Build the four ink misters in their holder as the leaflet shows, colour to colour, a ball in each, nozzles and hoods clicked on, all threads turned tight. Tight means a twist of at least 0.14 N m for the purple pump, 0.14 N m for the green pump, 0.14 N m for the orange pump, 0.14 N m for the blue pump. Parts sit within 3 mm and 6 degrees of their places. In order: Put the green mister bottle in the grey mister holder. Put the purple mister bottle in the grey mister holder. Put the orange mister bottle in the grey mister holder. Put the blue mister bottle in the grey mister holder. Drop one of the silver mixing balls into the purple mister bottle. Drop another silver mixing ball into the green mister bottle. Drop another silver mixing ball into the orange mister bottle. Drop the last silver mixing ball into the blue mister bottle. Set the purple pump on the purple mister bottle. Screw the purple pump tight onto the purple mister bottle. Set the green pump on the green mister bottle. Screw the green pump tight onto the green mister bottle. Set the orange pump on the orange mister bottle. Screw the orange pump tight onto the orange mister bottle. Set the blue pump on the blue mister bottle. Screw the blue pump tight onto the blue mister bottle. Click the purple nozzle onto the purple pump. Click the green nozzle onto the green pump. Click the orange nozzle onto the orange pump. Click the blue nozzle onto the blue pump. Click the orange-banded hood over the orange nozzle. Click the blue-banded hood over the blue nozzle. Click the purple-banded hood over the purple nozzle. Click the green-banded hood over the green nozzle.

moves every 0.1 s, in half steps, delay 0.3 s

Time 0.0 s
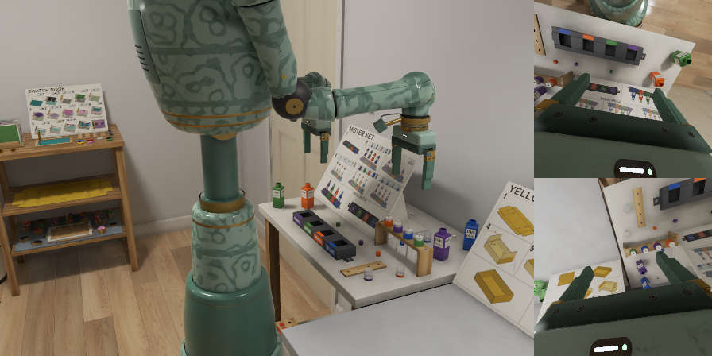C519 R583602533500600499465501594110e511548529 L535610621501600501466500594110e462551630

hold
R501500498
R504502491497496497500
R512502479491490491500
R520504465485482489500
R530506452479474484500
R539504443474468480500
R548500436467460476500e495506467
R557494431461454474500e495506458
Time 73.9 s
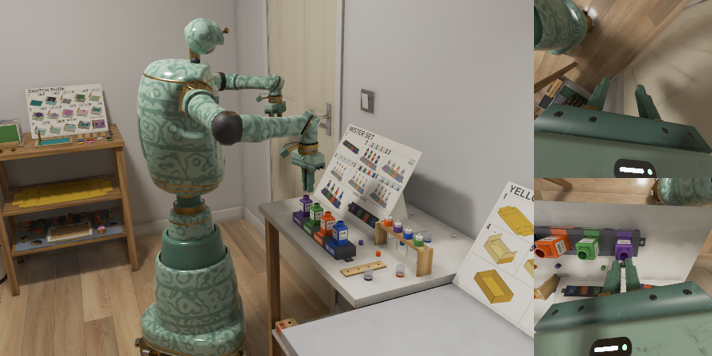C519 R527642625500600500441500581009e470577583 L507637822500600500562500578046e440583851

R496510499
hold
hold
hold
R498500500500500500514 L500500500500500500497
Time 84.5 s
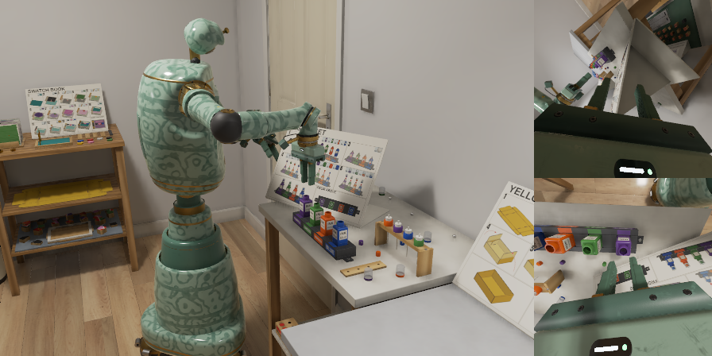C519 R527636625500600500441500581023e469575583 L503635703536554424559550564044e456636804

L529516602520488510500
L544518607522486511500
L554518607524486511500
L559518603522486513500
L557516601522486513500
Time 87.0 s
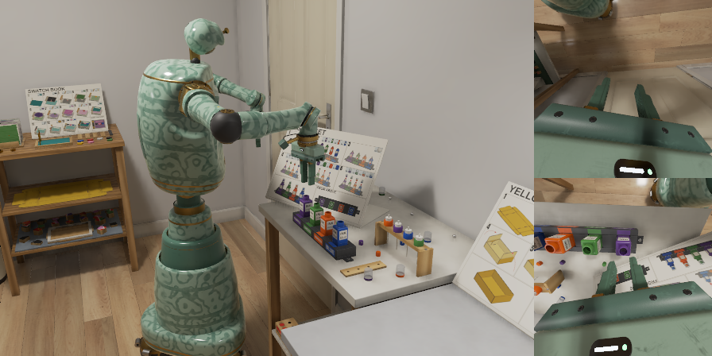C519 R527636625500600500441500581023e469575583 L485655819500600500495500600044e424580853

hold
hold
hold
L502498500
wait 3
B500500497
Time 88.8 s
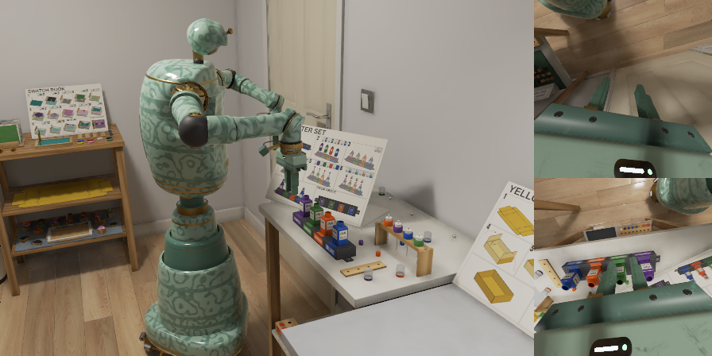C519 R508636599500600500461500592023e442575572 L512655798500600500519500598044e460579845

B510494421
B510494421
B509494423
B509495427
B508495434
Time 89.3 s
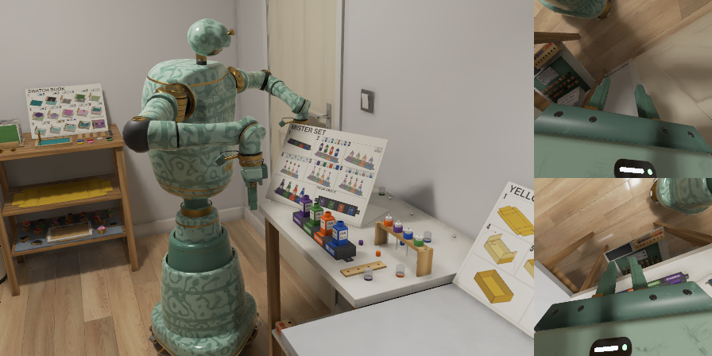C519 R473635573500600500493500600023e405575568 L540655760500600500549500587044e502579824

B507496441
B506496448
B505497458
B504498469
B503499480
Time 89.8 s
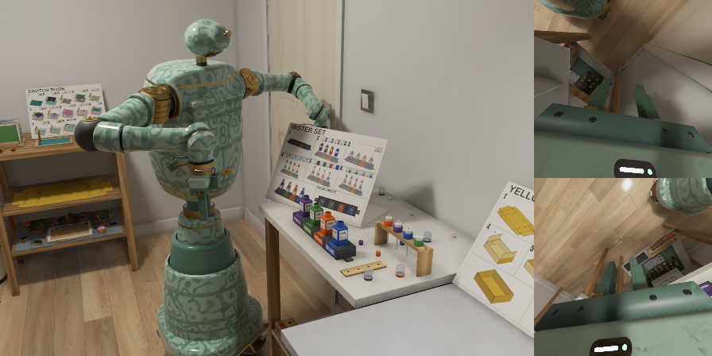C519 R446636562500600500513500599023e376575572 L550655732500600500566500575044e530579798

B501499491
hold
hold
hold
R500500500
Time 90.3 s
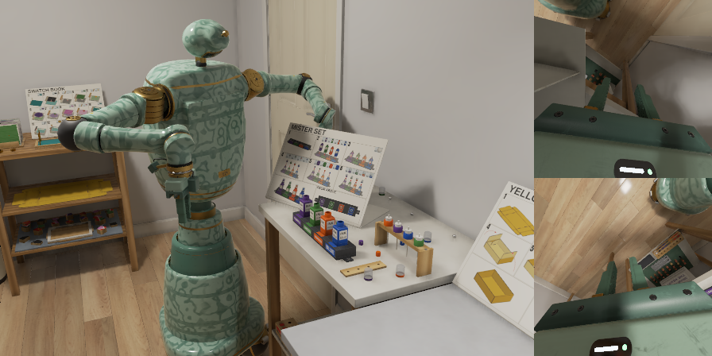C519 R438636560500600500520500598023e367575575 L552655722500600500571500571044e536579790

hold
hold
R500504500 L500504500
R500516500e500528500 L500514500e502516499
R500526500e500548500 L500526500e502526499
R498526501e500548500 L500526500e503526500
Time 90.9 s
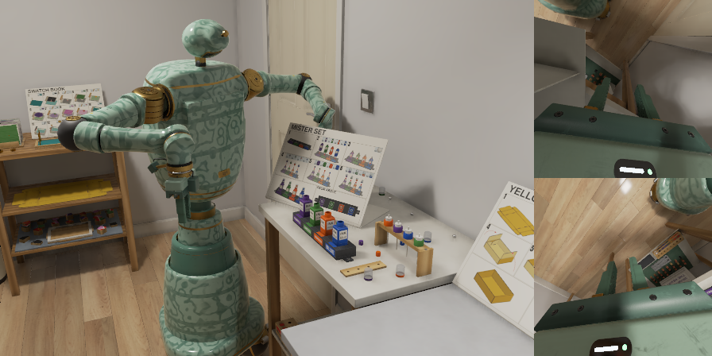C519 R438636560500600500520500598023e368575574 L552655722500600500571500571044e536580790

R500512500e498528501 Le501512502
R498502501e498512501 L498502501
hold
hold
hold
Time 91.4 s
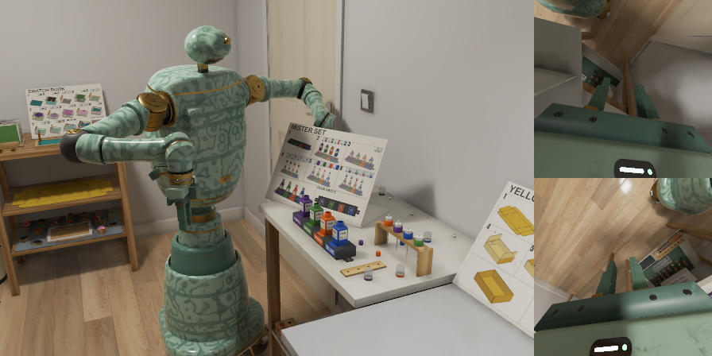C519 R438640560500600500520500598023e367584575 L552660722500600500571500571044e537584790

L515486487499492498488
L531472472496480495500
L552472452494470492500
L571480438493464490500
L581486428492462489500
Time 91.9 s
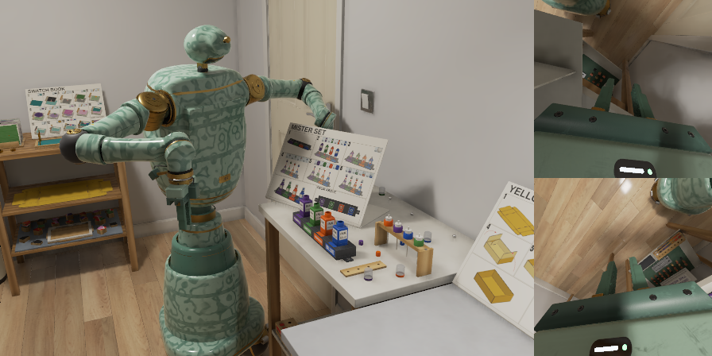C519 R438640560500600500520500598023e367584575 L557656718503600498563499577032e537586789

L586490424493460488500
L584494426495460486500
L586498427497458485500
L587502426497458485500
L587504426498460484500
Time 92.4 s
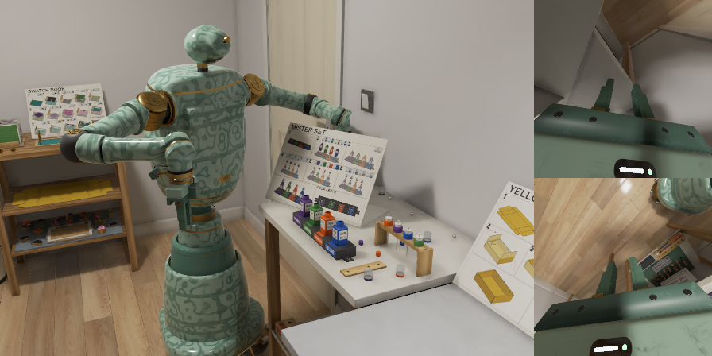C519 R438640560500600500520500598023e367584575 L579653699514599495532500595032e545602772

L585508430500460483500
L584512431500460483500
L579520435500462483500
L569524445501466484500
L547526463501474487500
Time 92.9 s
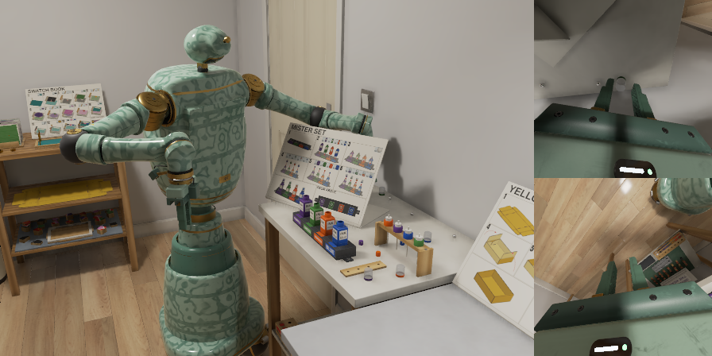C519 R438640560500600500520500598023e367584575 L601655679527596502494499600032e550609744

L526524481500484490500
L511516495500492493500
hold
L500500500
hold
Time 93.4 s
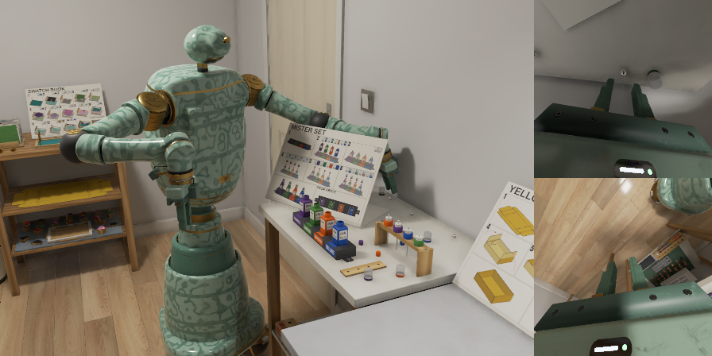C519 R438640560500600500520500598023e367584575 L610661672533594508476500597032e550610726

hold
L500514500
L502528499
L502530499
L500524500
L498518501
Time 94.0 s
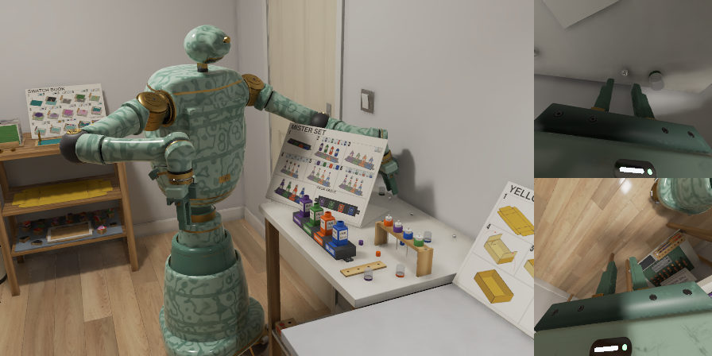C519 R438640560500600500520500598023e367584575 L610663672533594508477500597032e549611726

L498510501
L498504501
hold
hold
L498504501498500501468
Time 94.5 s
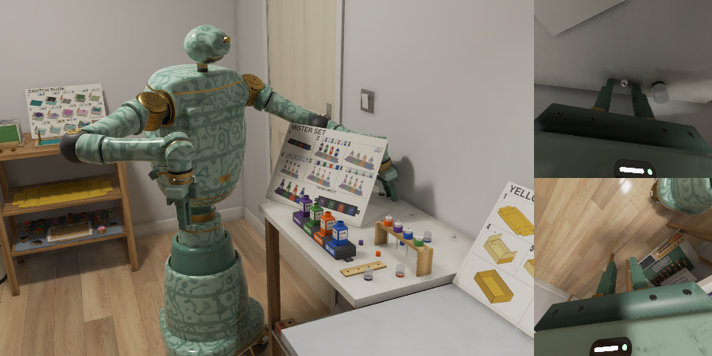C519 R438640560500600500520500598023e367584575 L611668672534594508477500597032e548612725

hold
hold
L502504499500500500500
L502498499
L502488499
L496464505
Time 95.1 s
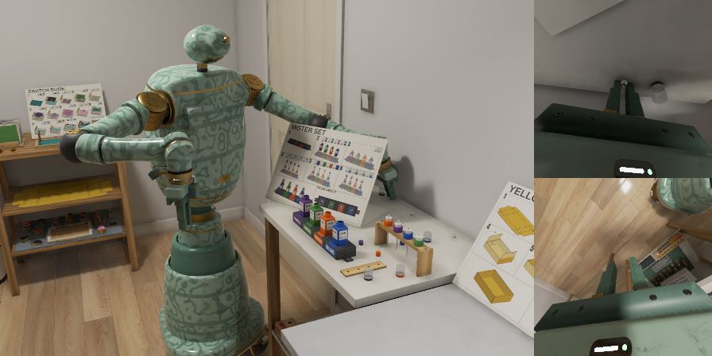C519 R438640560500600500520500598023e367584575 L610668672533594508477500597010e548612725

L483436517
L473420535501502502500
L469412550501506502500
L467410559501510502500
L463412567500514503500
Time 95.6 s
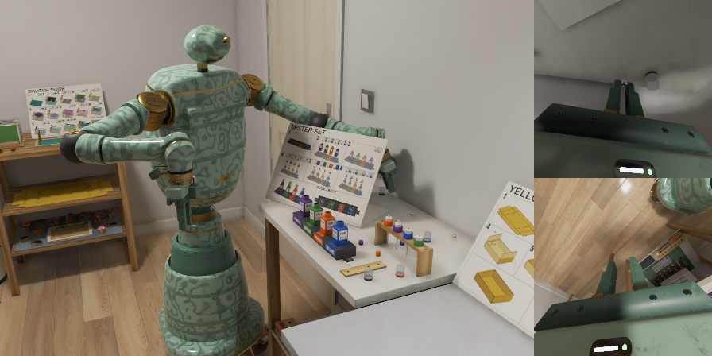C519 R438640560500600500520500598023e367584575 L607656675534594507478500597010e550610732

L460412564500516503500
L457410556501516502500
L454406536502514503500
L453402510502510503500
L455402479501512502500
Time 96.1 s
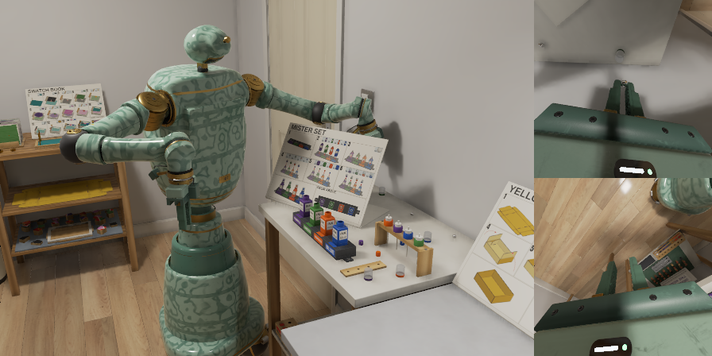C519 R438640560500600500520500598023e367584575 L598633691535594502491501600010e552601754

L459408451501518502500
L463416430501526502500
L468420416498536501500e519446439
L474434407498540501500e514448435
L477448398498540501500
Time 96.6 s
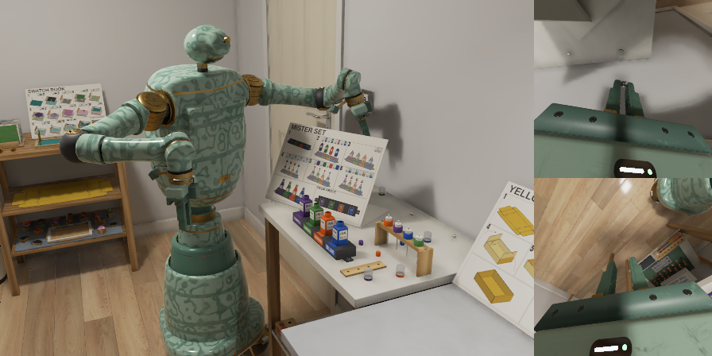C519 R438640560500600500520500598023e367584575 L585607682534594497510499600010e556587750

L478466392499532498500
L480484388499520498500
L480498385499510498500
L477508388499502498500e480508391
L471516392497494500500e471512397
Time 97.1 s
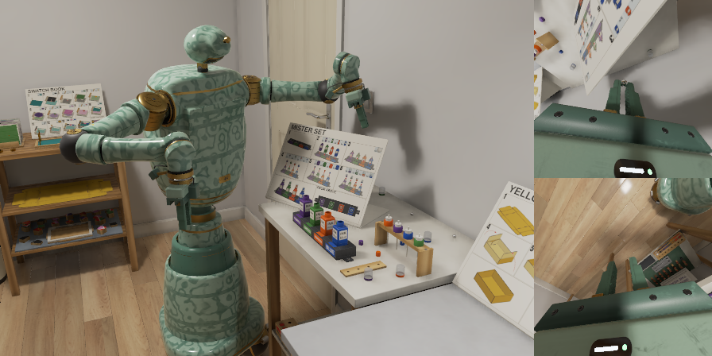C519 R438640560500600500520500598023e367584575 L580597657532594489535499594010e558578728

L465524394497488500500e464506397
L459532404499480498500e459506406
L448540409499476498500e452508411
L438550419499472498500
L430558435499470498500
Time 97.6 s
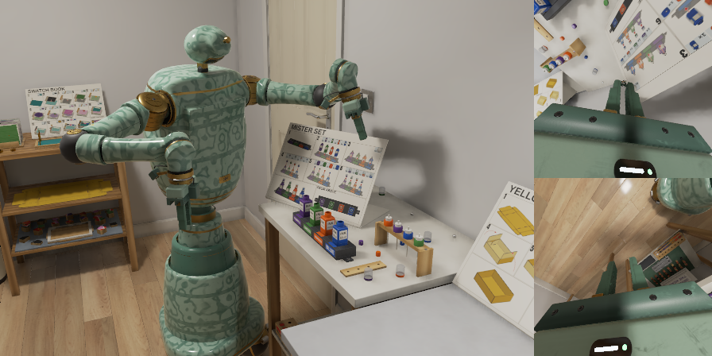C519 R438640560499600500520500598023e367584575 L572602629532594491529499596010e549578700

L428568449499470498500
L428576459499474498500
L429582470500478500500
L431586476498482501500
L441580484498486501500
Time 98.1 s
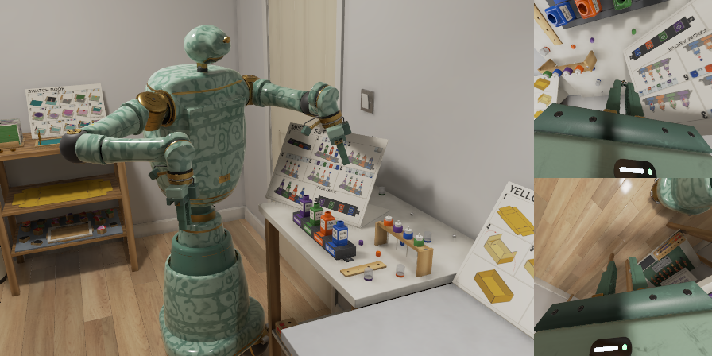C519 R438640560500600500520500598023e367584575 L553618612535594500503499600010e536583683

L451566491500490500500
L466548495500494500500
L482526499
L490514500498498501500
L493510500
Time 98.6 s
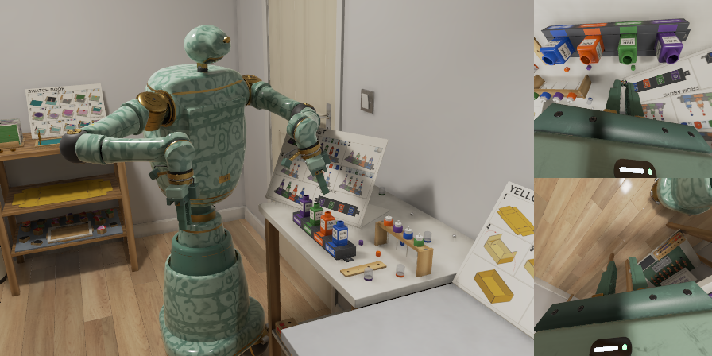C519 R438640560500600500520500598023e367584575 L539638608534594504491499600010e529592678

L493510500
L492510499
L493508500500498500500
hold
L500500500500500500500
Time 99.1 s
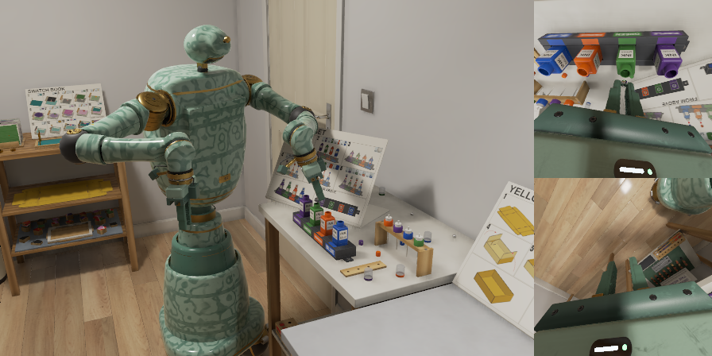C519 R438640560500600500520500598023e367584575 L537641607534594503490500600010e528594677

hold
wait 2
L501502502
L500508500
L500510500
L498508501
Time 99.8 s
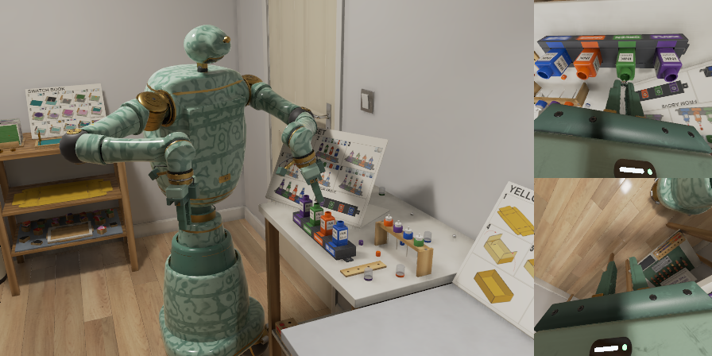C519 R438640560500600500520500598023e367584575 L537641607534594503490500599010e527594677

hold
hold
hold
L500500500500500500514
hold
hold
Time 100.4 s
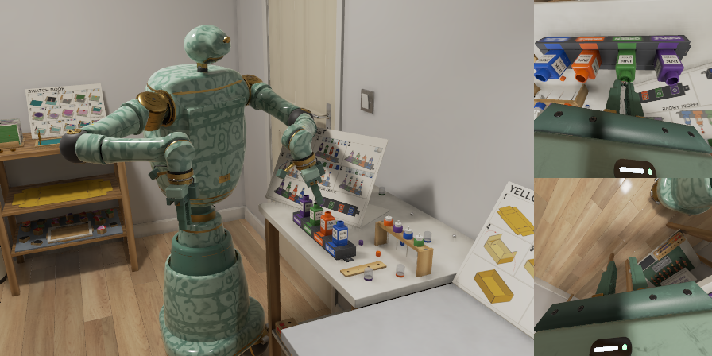C519 R438640560500600500520500598023e367584575 L537643607534594503490500599010e527595677

hold
R502498503
R516492518500496500500 L498490501
R533484535500490500500 L498480501500502500500
R553476553500486500500 L494456502501514504500
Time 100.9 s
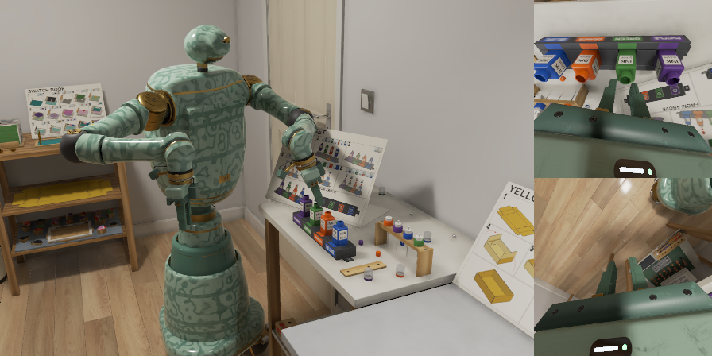C519 R438640560500600500520500598023e368584575 L537643607534594503490500599024e527595677

R567472567500482500500 L487432502500528510500
R574468574500480500500 L469418508499540513500
R577468578500478500500 L450416517501544514500
R577468578500478500500 L434426531503546515500
R576468576500480500500 L428440548503546515500e536460528
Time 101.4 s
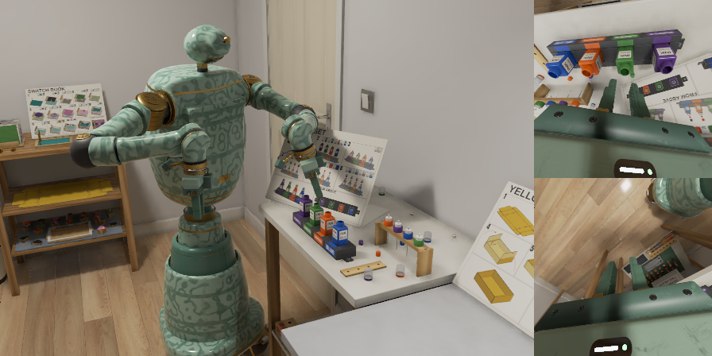C519 R453634574500600500506500600023e382588570 L533630608529596498508500600024e531590679

R570468572502482499500 L442456570505546514500
R562472564502482499500 L461472588508546514500
R543480545500488500500 L488482598508546514500
R527488527500492500500 L513484602509546513500
R512494513 L529482600512546513500
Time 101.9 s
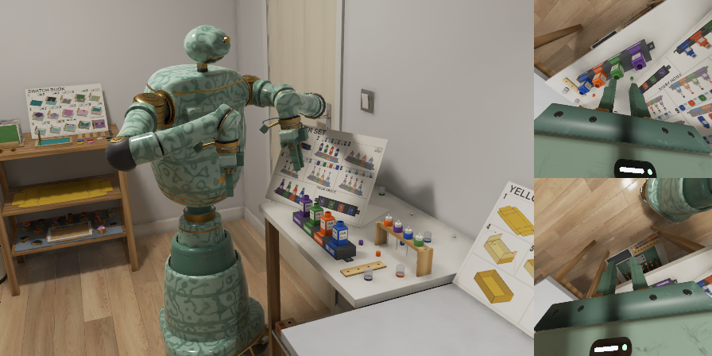C519 R471627591500600500489500599023e407587567 L519617620517598491545500589024e542582690

L534478597511546512500
L527474584510540510500e531468576
L518472571510534507500e523458565
L507476550509524506500e512464541
L500484530505514504500e506474525
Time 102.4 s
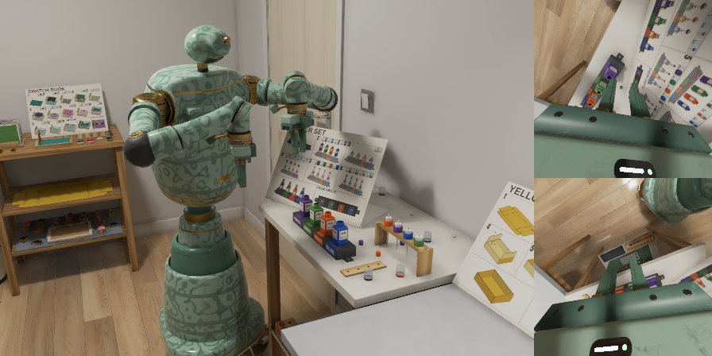C519 R476625596500600500484500599023e412586567 L525611648503600496580500560024e554579712

L498492514e502486509
hold
hold
hold
B500499501
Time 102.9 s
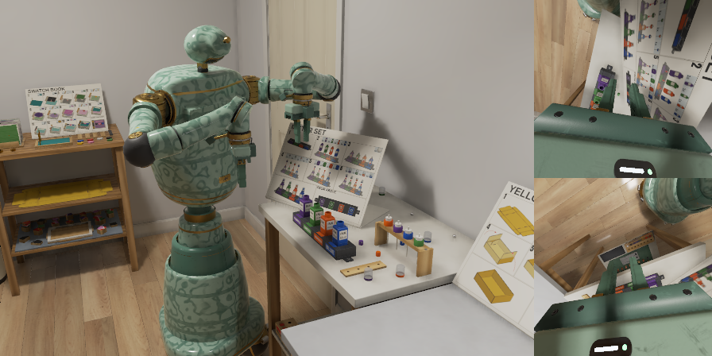C519 R476625596500600500484500599023e412586567 L526607656500600499587500550024e556574718

B501495507
B502490515
B503484523
R500500500 B504479530
B505474538
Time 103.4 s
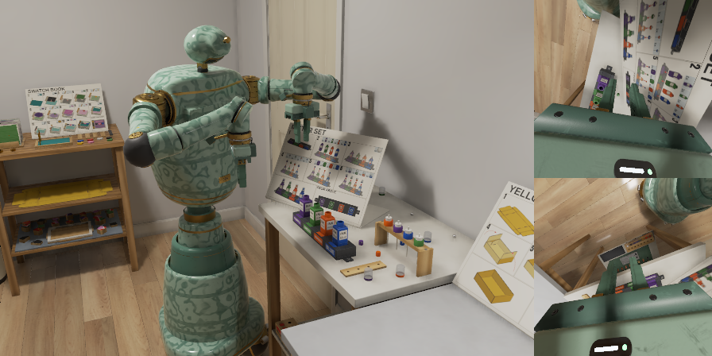C519 R477625596500600500482500598023e414586565 L526607656500600500585500552024e554574719

B506470544
B507465551
B509460558
B510456564
B511453569
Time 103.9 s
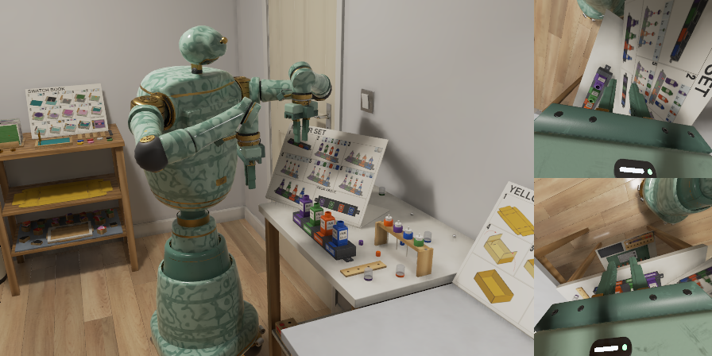C519 R485625591500600500470500595023e428586551 L525607657500600500578500562024e544574724

B511450573
B512448576
B513445580
B513445581
B514444583
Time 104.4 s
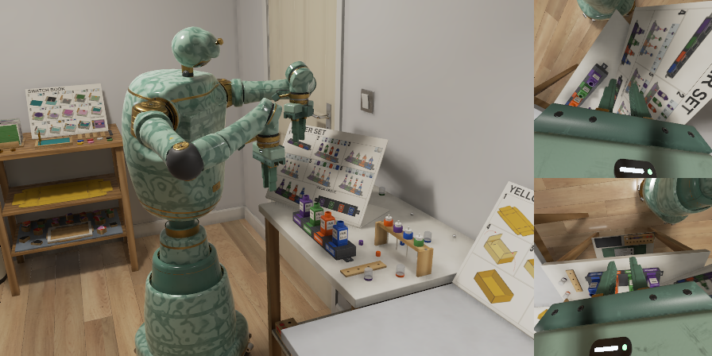C519 R502625586500600500444500583023e456586532 L522607660500600500557500582024e523574730

B514442585
B514442586
B514444583
B514443583
B513445580
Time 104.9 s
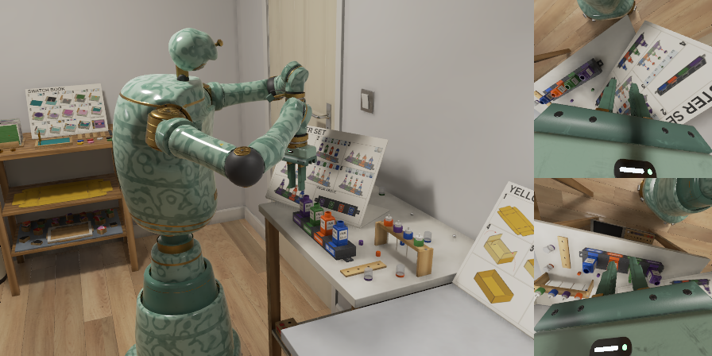C519 R522625585500600500422500562023e495586521 L519607662500600500530500595024e499574729

B512448576
B511451573
B511453569
B510456564
B509461557
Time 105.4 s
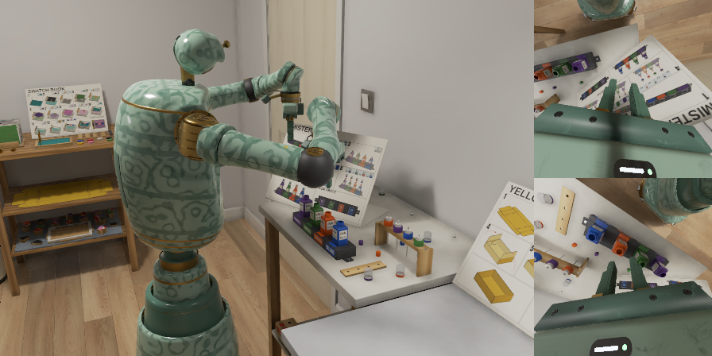C519 R541625590500600500407500537023e533586521 L515607663500600500501500600024e476574721

B507465551
B506469545
B505473538
B504479531
B503484523
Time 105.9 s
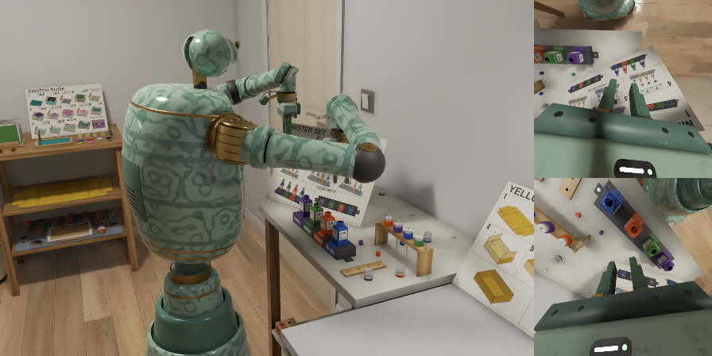C519 R552625597500600500402500518023e560586528 L513607663500600500482500598024e463574712

B502490515
hold
hold
hold
hold
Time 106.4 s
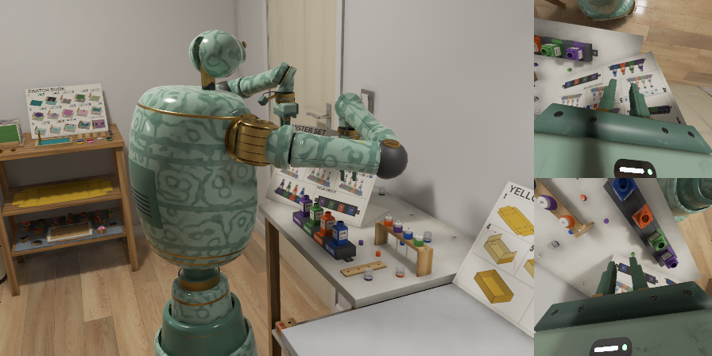C519 R557625600500600500400500509023e569586532 L512607663500600500473500596024e458574708

hold
R500502500e501494498 L500502500e496488502
R500516500e507480495 L500514500e488462505
R500532500e511482493 L502532501e485452509
R500546500499500502500e512496495 L503546500e489466507
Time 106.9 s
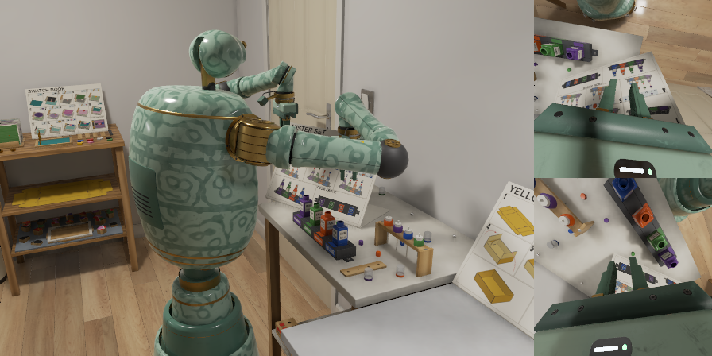C519 R557625600500600500400500509023e569585531 L512608663500600500473500596024e458573708

R500550500e511506499 L503548500e492482504
R500548500e510512498 L500546500e496490502
R498536499501500498500e510510498 L498534499e494492501
R497518497e508504499 L497518497e494490498
Re504496498 L497504497501500498500e495486496
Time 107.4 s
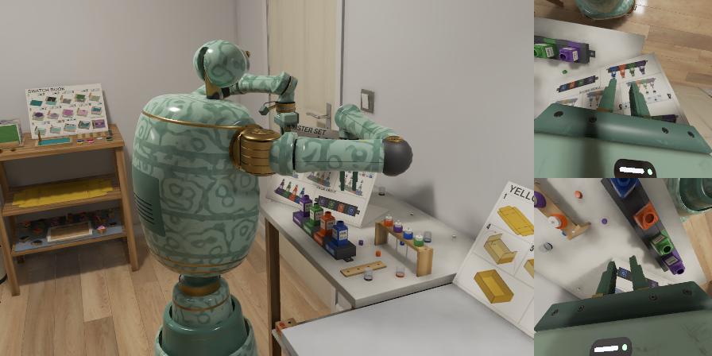C519 R557636601499600499400499509023e572585531 L512618664499600500473500596024e456565709

Le497490497
hold
hold
hold
R520504511503506500508
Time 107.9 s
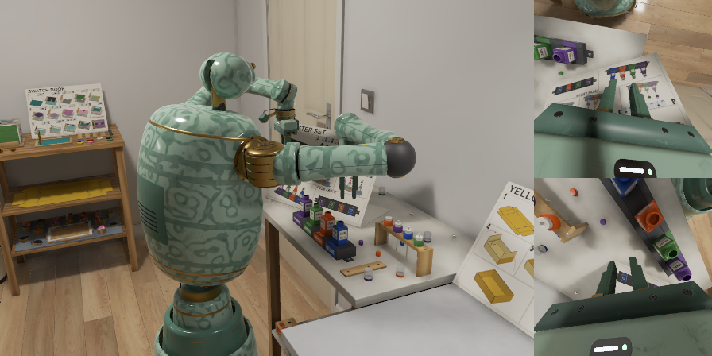C519 R557639600500600500400500509023e573585530 L511622663500600500473500596024e455563709

R540510517506512499500
R569514520508520499500
R593514519513526497500
R605510517514530496500
R608506514514532496500
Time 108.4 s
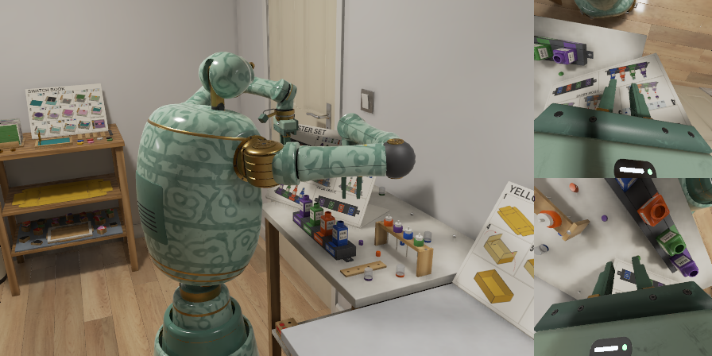C519 R565642603500600503402499518031e573587530 L511622663500600500473500596024e455563709

R609504515512532495500
R613502520514532493500
R607500534514532493500
R601502547512532492500
R589506565512532492500
